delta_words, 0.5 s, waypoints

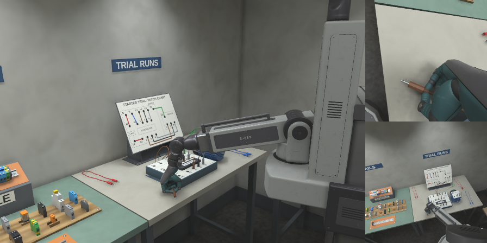R -43 666 1211, 41 91 -4, -91 41 0, 0, tips 18 39 105, 20 54 104, 6 37 86, -8 32 78, -18 32 70. Base. Camera 667, 0 26 97, 100 1 0

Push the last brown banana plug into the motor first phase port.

R up 6t500503497i501496496m500497493r500498493l502499494 B500501500
